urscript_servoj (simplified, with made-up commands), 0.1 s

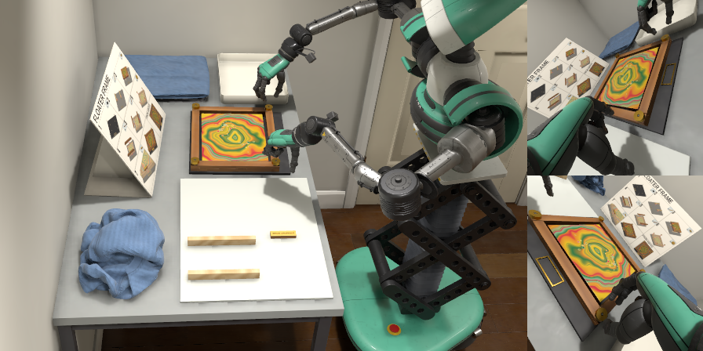R joints 85 89 -92 109 85 -39 0, 481 -377 87, 0 0 -100, 94 35 0, 31, tips 15 23 124, 24 70 125, 6 70 125, -10 40 66, -21 39 59. L joints 79 36 -86 108 48 -51 36, 500 -28 90, 10 -5 -99, -70 71 -11, 59, tips 15 3 124, 15 -99 126, 6 -43 74, -10 -40 66, -22 -39 59. Torso joints 235. Base. Camera 820 1509 1300, -14 -76 -63, -99 12 7
right: servoj([1.4761, 1.5596, -1.5998, 1.9073, 1.4833, -0.6800, -0.0021])
right: rq_move(172)
right: set_thumb([0.015, 0.023, 0.124])
right: set_index([0.024, 0.070, 0.125])
right: set_middle([0.006, 0.070, 0.125])
right: set_ring([-0.010, 0.040, 0.066])
right: set_little([-0.021, 0.039, 0.059])
left: servoj([1.3795, 0.6278, -1.5016, 1.8889, 0.8403, -0.8968, 0.6220])
left: rq_move(98)
left: set_thumb([0.015, 0.003, 0.124])
left: set_index([0.015, -0.099, 0.126])
left: set_middle([0.006, -0.043, 0.074])
left: set_ring([-0.010, -0.040, 0.066])
left: set_little([-0.022, -0.039, 0.059])
set_torso([0.235])
set_base([0.000, 0.000, 0.0000])

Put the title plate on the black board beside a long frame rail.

right: servoj([1.4850, 1.5750, -1.5763, 1.9687, 1.3131, -0.7279, 0.2836])
right: rq_move(170)
right: set_thumb([0.016, 0.023, 0.123])
right: set_ring([-0.010, 0.040, 0.065])
left: servoj([1.3128, 0.7508, -1.4694, 1.9972, 0.6708, -0.8910, 0.7717])
left: rq_move(105)
left: set_thumb([0.015, 0.000, 0.125])
left: set_index([0.015, -0.096, 0.126])
left: set_ring([-0.010, -0.041, 0.066])
left: set_little([-0.021, -0.039, 0.059])
set_base([0.000, 0.000, 0.0001])
